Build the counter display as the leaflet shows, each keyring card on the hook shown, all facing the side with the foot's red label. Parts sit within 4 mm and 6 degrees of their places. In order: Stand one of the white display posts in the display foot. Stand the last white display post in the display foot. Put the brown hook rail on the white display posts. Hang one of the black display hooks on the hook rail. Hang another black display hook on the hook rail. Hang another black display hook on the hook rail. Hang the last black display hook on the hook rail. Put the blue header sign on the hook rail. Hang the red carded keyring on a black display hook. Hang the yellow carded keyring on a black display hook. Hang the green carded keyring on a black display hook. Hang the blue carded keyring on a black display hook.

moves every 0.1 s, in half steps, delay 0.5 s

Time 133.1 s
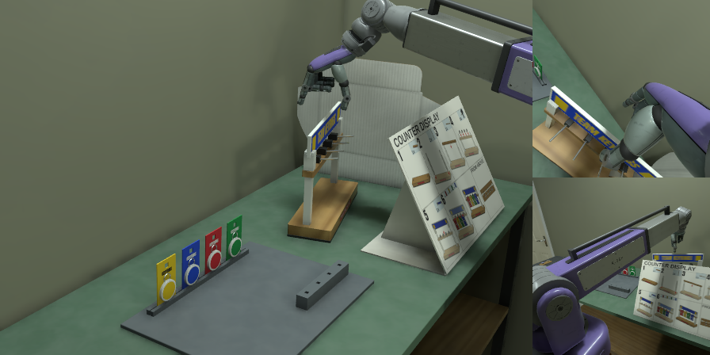C521 R532600641498600498402498521050t515500622i515594621m506536587r491531578l482532570e577554621

R437532408500512500500t500505500i500492500
R438536410500512500500t500506500i500492500
R438540410500512500500t500507500i500493500
R438538410500512500500t500507499i500493499
R438540410500512500500t500508499i500494499
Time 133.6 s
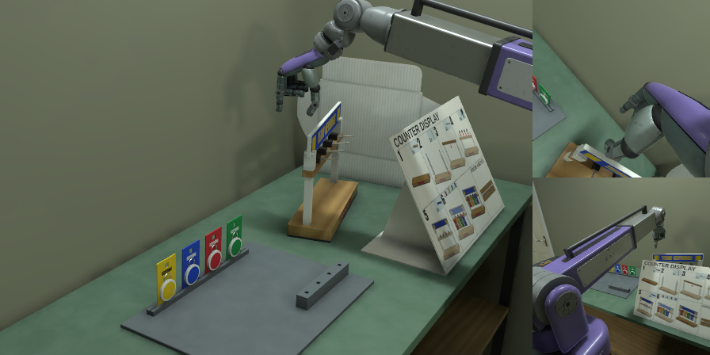C521 R514599617499600499406499533029t515514622i515579623m506536587r491531578l482532570e563553597

R439542411500512500500t500509500
R441548413500512500500t500504500i500500501
R442554417500512500500t500504500
R450564428501510501500t500503500
R461576443500508500500t500501500i500501500
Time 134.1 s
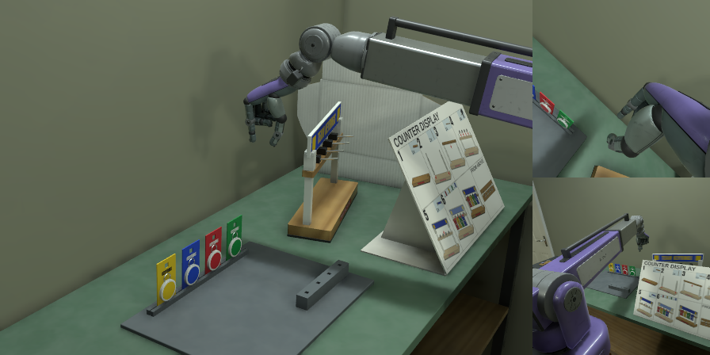C521 R497609594500600499410500543013t515523622i516566623m506536587r491531578l482532570e547561575

R478572466500504500500t500506498i500494499m500500499r500499498l500500499
R490556484t500501500i500499500m500501500r500500499l500500501
R501534496t500503499i500497499m501500500l500500501
Rt500499501i500501500m500500501
Ri500501500
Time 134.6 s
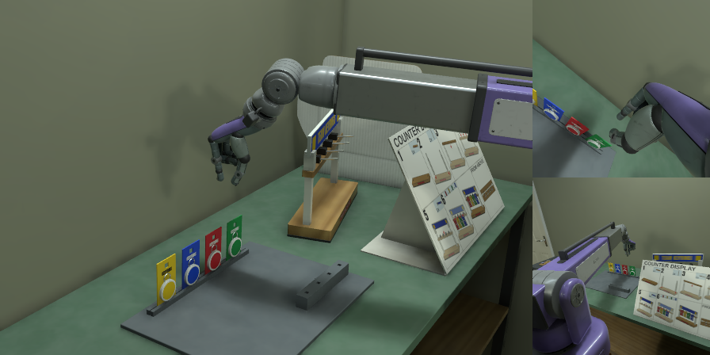C521 R482623573500600500415500553004t515531622i516564622m506536587r491531578l482532570e532573555

hold
Rt500499500
R501498501
hold
R503498503
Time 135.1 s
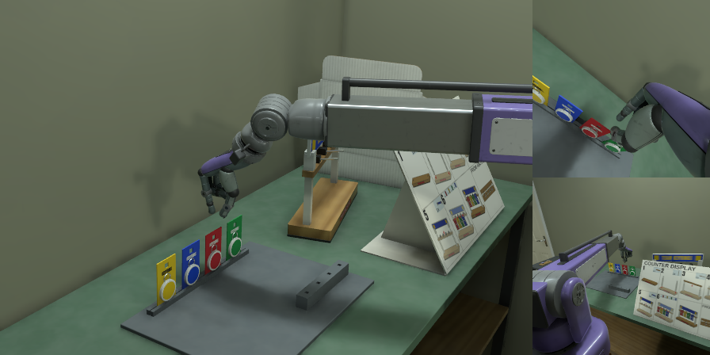C521 R479636568500600500416500554000t515534621i516561622m506536587r491531578l482532570e528584550

hold
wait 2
R504512501500502500500
R504528501500504500500
R504538501
R503536500
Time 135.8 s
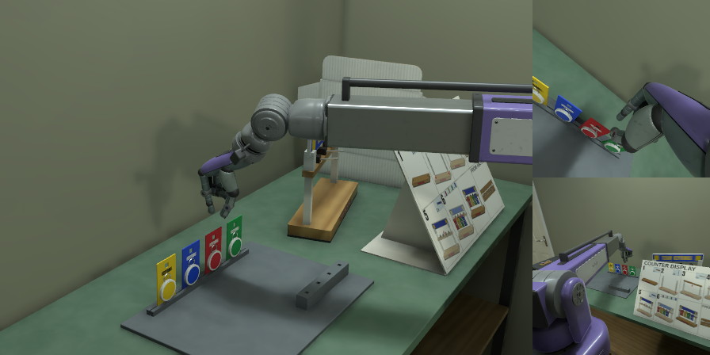C521 R479636568500600500416500554001t515533622i516562622m506536587r491531578l482532570e528584551

R504532501
R501522501
R501512501
hold
hold
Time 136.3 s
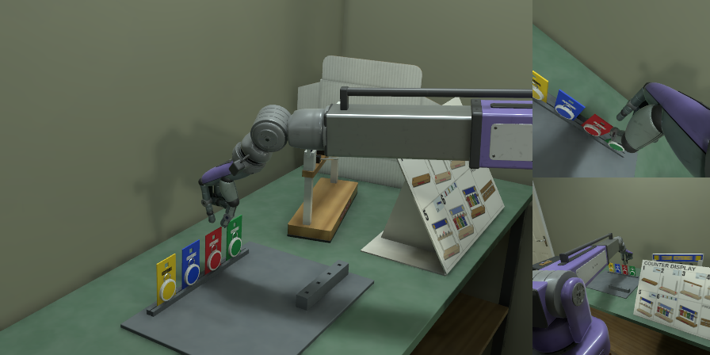C521 R479642568500600500417501556001t515533622i516562622m506536587r491531578l482532570e528588550

hold
hold
hold
R506496500
hold
R503496500
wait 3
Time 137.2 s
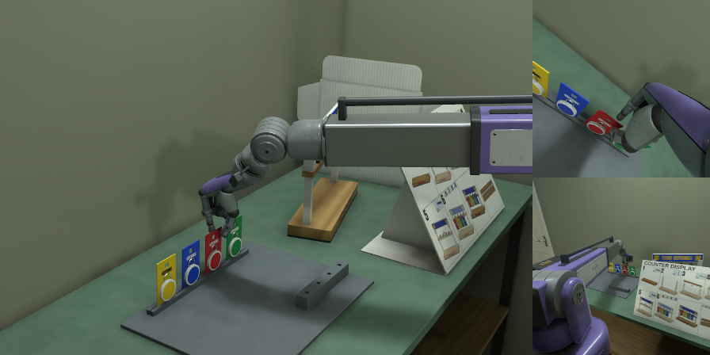C521 R479646569500600500417500555001t515533622i516562622m506536587r491531578l482532570e528593550

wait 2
Rt500501500i499506501
Rt500505500i500503500
Ri500501500
Rt500504500i500498500
Rt500504500i500501500
Ri499500500
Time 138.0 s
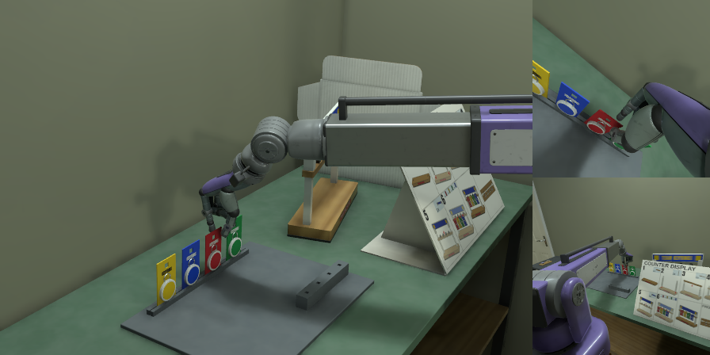C521 R479646568500600500417500556001t515533622i516562622m506536587r491531578l482532570e528593550

Rt499503500i500497500
Rt499504500
Rt500504500
Rt500504499i501496499
Rt500504499i501495499
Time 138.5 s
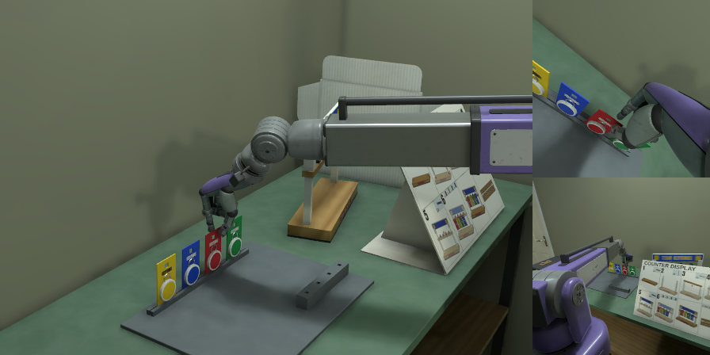C521 R479646568500600500417500555000t515539622i516565623m506536587r491531578l482532570e528593550

Ri501497499
Ri499504501
hold
Ri499505501
Ri500499500
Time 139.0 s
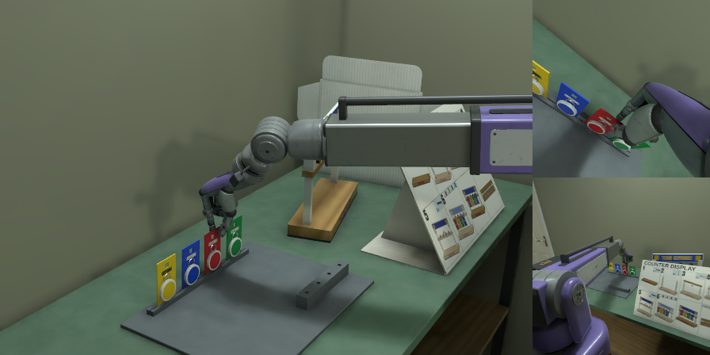C521 R479646568500600500417500555000t516541622i516559622m506537587r491531578l482532570e528593550

Ri501496499
Rt500501499i501495499
hold
Ri499504501
Rt499500500
Ri499503501
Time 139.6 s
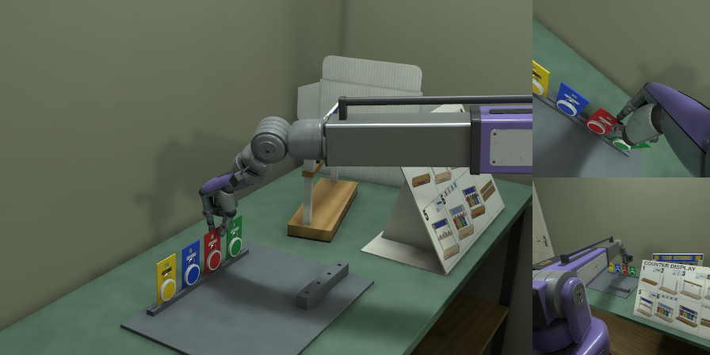C521 R479646568500600500417500555000t516541623i516563622m506537587r491531578l482532570e528593550

Ri500497500
Ri501496499
Ri501495499
hold
Ri499505501
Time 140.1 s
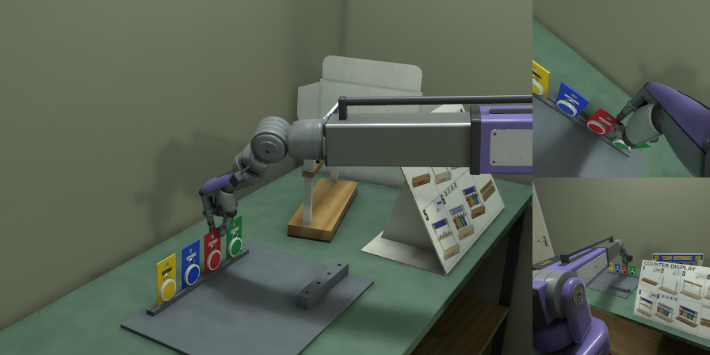C521 R479646568500600500417500555000t516540622i516562622m506537587r491531578l482532570e528593550

Ri500503500
Ri500499500
Ri500501500
Ri499504501
Ri500501500
Ri501496499
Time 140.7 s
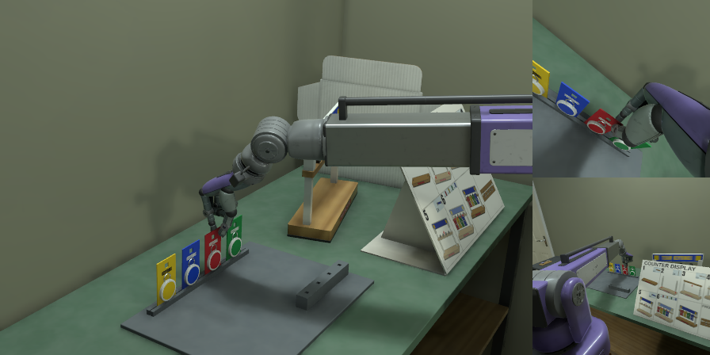C521 R479646568500600500417500555000t515539623i516558622m506537587r491531578l482532570e528593550

Ri501497499
Ri499503500
Ri499506501
Ri499506501
Ri499504501
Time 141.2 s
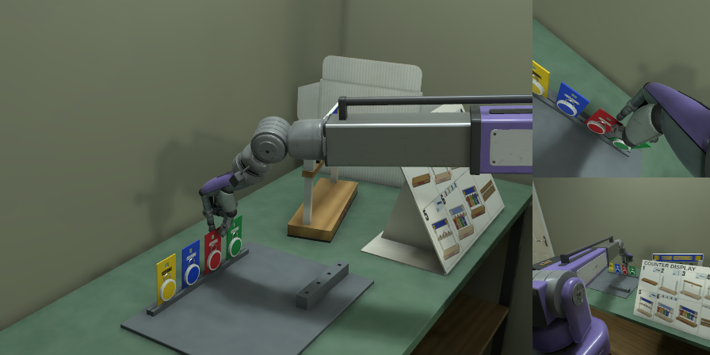C521 R479646568500600500417500555000t515539623i516562622m506537587r491531578l482532570e528593550

Rt500506498m500499499l501500500
Rt500502499i500504500
Rt500504500i500499500l500500501
Ri500497500
Ri500498500
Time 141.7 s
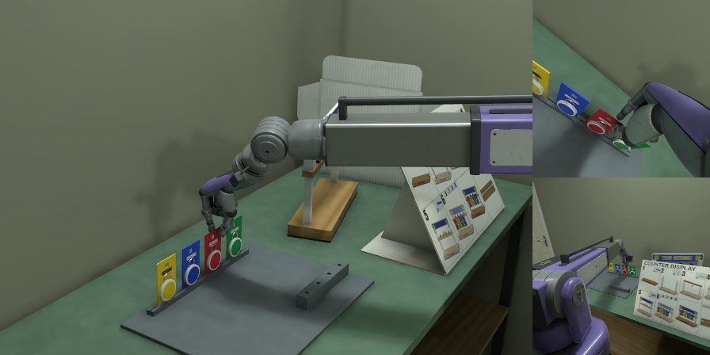C521 R479646568500600500417500555000t515539623i516565622m506537587r491531578l482532570e528593550

Ri500497500
Rt499504499i500496500
Ri500495499
Ri501495499
hold
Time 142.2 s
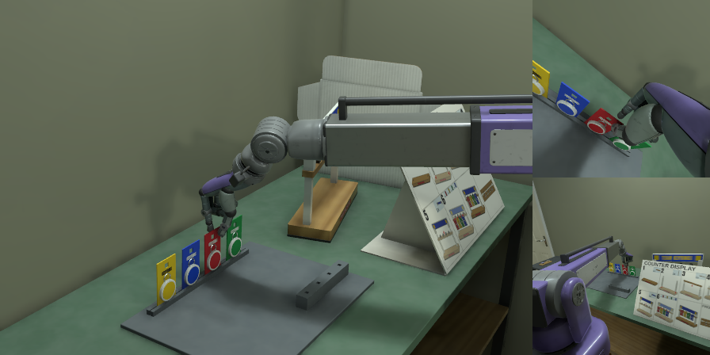C521 R479646568500600500417500555000t516540623i515566623m506537587r492531578l482532570e528593550

Ri500499500
Ri499504501
Ri499503501
Ri500499500
Ri501496499
Ri501495499
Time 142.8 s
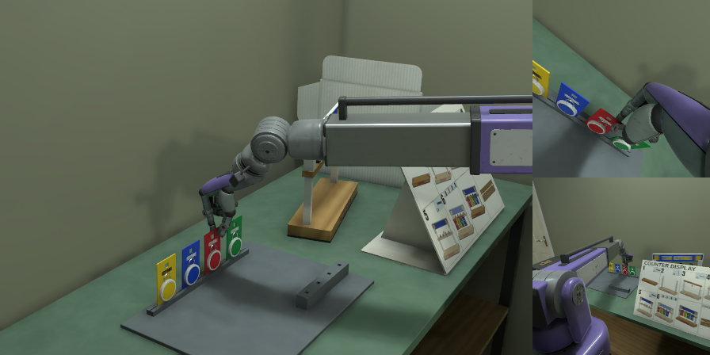C521 R479646568500600500417500555000t516540623i516559622m506537587r492531578l481532571e528593550

hold
Ri500499500
Ri500498500
Ri500497499
Ri500496499
Rt500507497l501500500
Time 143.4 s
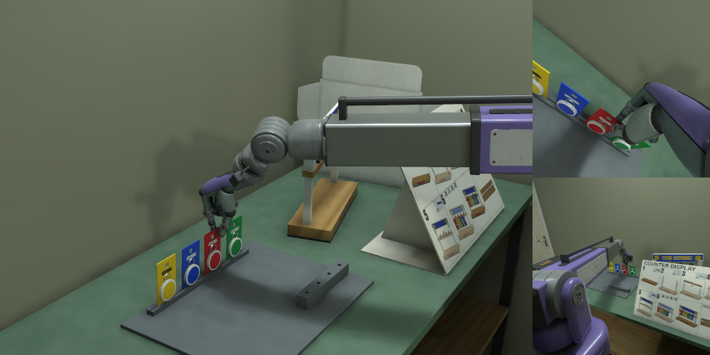C521 R479646568500600500417500555000t516540623i517557621m506537587r492531578l481532571e528593550

Rt500510496i501496499m501498496r500499496l501500497
Rl502499496
Ri501495499m500498496r500499496
Rm500498496r500499496l502499496
Rm500498496r500499496
Rm500498496r500499496l501500497
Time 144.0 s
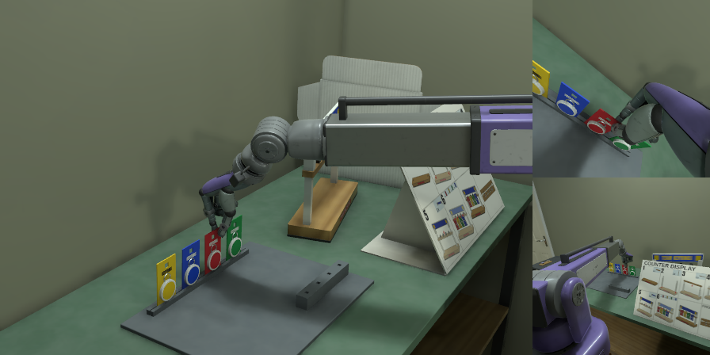C521 R479646568500600500417500555000t516541623i517555621m506537587r492531578l482532570e528593550

Rm500498496r500499496
hold
Rm501498496r500500497l501501499
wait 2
R503480500m500499496r500500498
R503464500
R503460500
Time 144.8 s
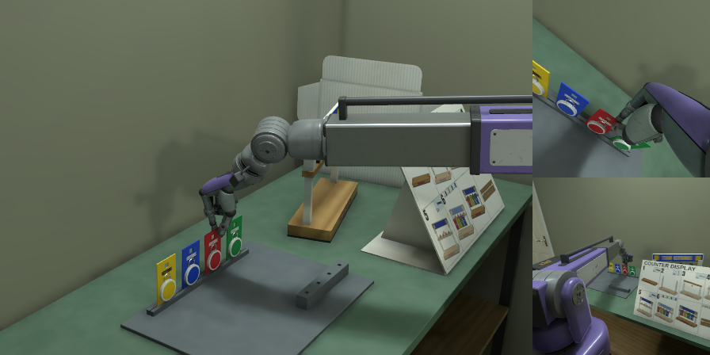C521 R479646568500600500417500556000t516541623i517554621m506536582r492529569l483531562e528593550

R503466500m500499496
R501478501
hold
hold
R504496501m501498498
hold
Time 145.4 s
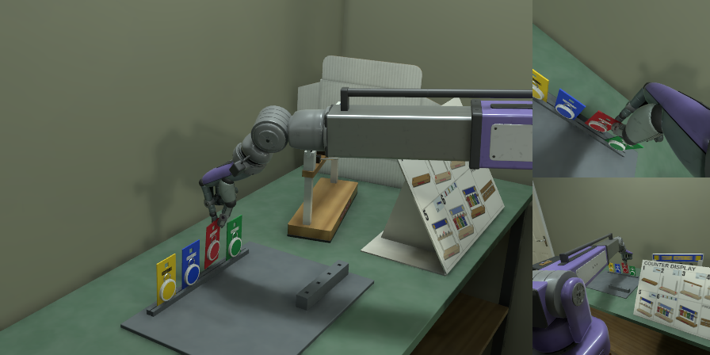C521 R479640568500600500417500556000t516542623i517554621m506536580r492529569l483531561e529589550

hold
R503478500
R503452500
R507420504
R514400509
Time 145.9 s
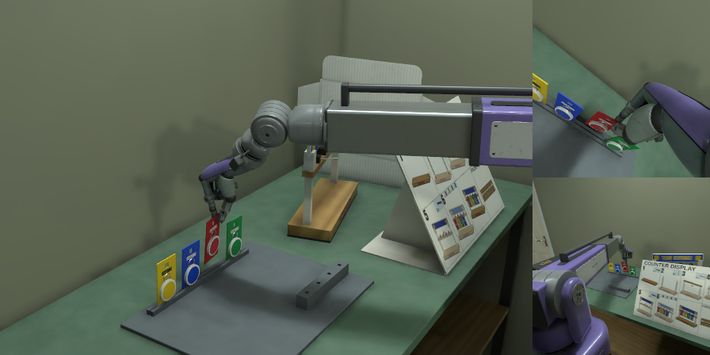C521 R479638569500600500417500555000t515542623i517554621m506535578r492529569l483531561e528586550

R527390519500500503500
R540392530500498503500
R554402542500496503500
R566412551500496503500
R574420557500496503500
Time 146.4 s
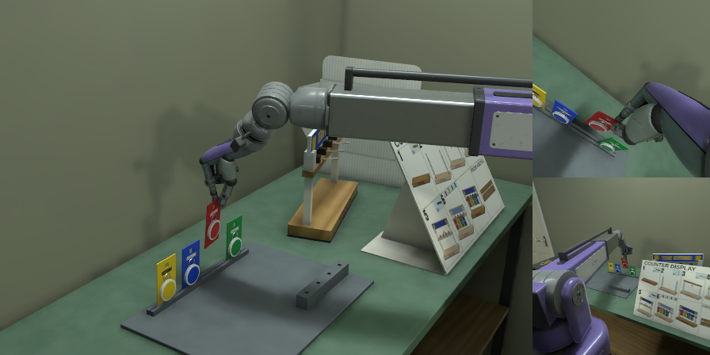C521 R479627569500600500417500556000t516541623i517554621m507534578r492529569l483531561e529579551

R578428561500494503500
R581434564500494503500
R582438565500496503500t501508497m500499497
R586442567501496504500
R588450568501494504500
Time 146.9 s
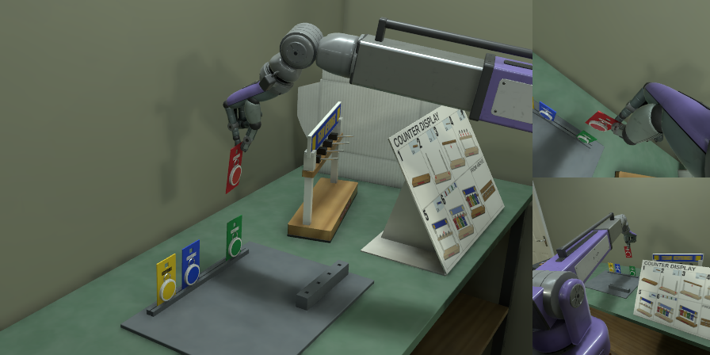C521 R492603578498600500416498554000t516541623i517554621m507534578r492529569l483531561e540558558

R591458571500494503500
R591464571500494503500
R592478572499494504500
R595494572499494504500
R589522570500496503500
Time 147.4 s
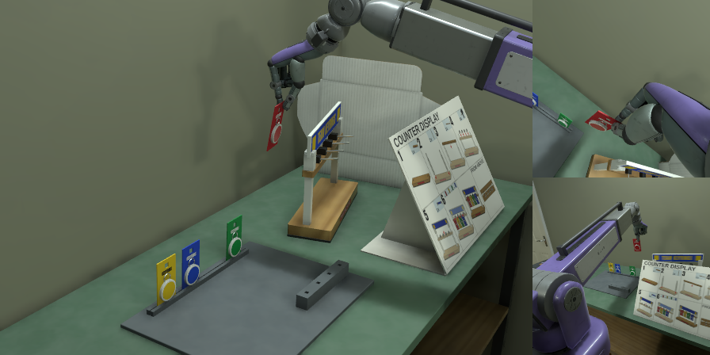C521 R512587594494600500413495550000t516542623i517554621m506534577r492529569l483531561e560545571

R581548564500496503500
R566576551500496503500
R550594538
R535608528501498501500
R524610519
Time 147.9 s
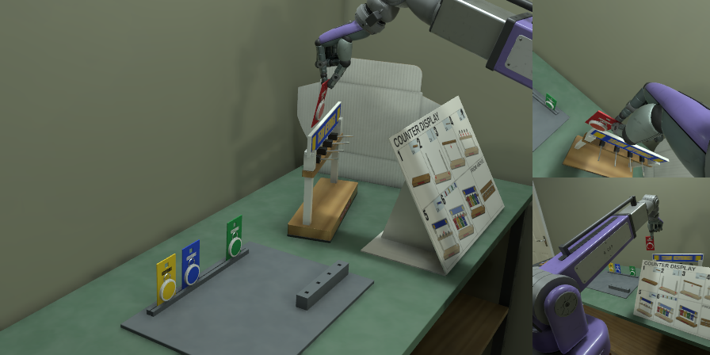C521 R535582612490600499411492545000t516542623i517554621m506534577r492529569l483531561e583541587

R510610513
R498600510
R493576507500500500500
R491550503
R496522501
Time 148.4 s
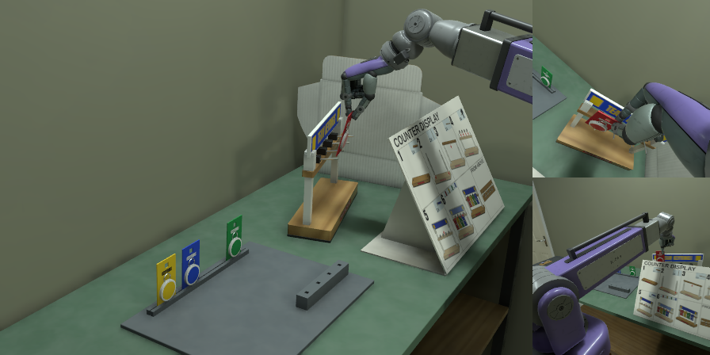C521 R548604623488599499410489542000t516542623i517554621m506534577r492529569l483531561e597558597

R499506501
hold
R501498499
hold
hold
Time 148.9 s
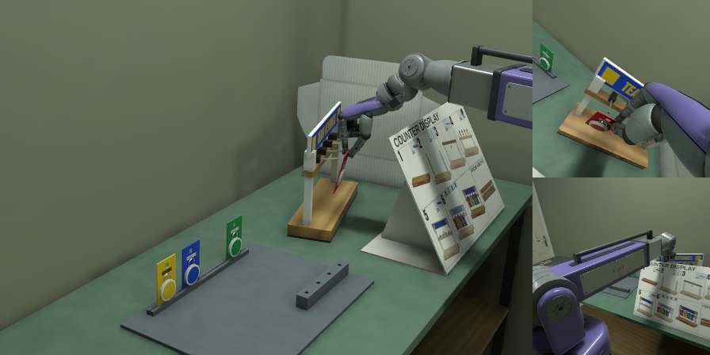C521 R547624625488599499410490542000t516542623i517554621m506534577r492529569l483531561e597577599

hold
R500498500
hold
hold
hold
R493500501503498500500
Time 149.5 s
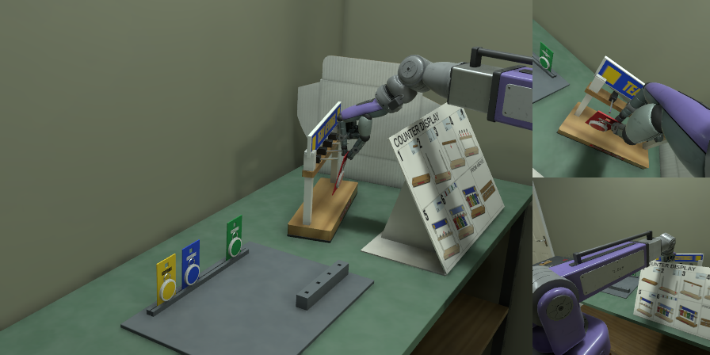C521 R547625625488599499410489542000t516542623i517554621m506534577r492529569l483531561e597578599

R483500503506496500500
R477500505507496504500
R479500507507498510500
R480502505507500516500
R483502505507500519500
R486504505507500516500
R490506504505500514500
R493504501
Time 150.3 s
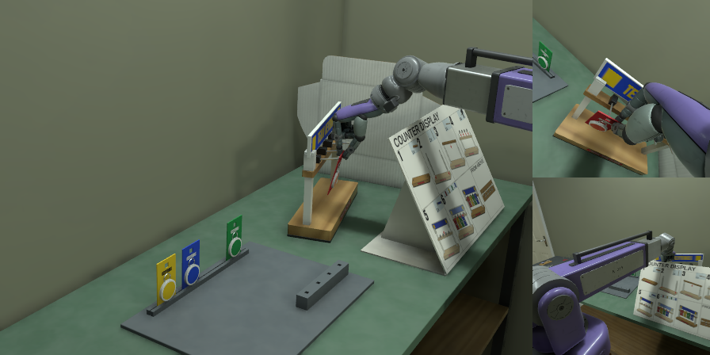C521 R544625626487599502409488540000t516542623i517554621m506534577r492529569l483531561e594578599

hold
hold
hold
Rt501504499i500498499m500499499r500500499
R503500500t501500500i500499500m500500501r500500501l500500501
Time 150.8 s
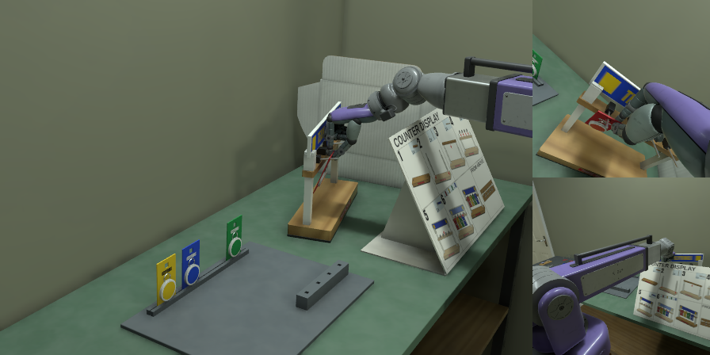C521 R539626628475596507411474538000t516542623i517554621m506534577r492529569l483531561e595584598

Rt500499500i500501500m500501500r499500500l499500500
Rm500500499r500500499l501500500
Rt500500499i500501500m500500499r500500499l501500500
Rt500499499i500502500l501500500
Rt500495499i499505501m500500501r500500501l500500501
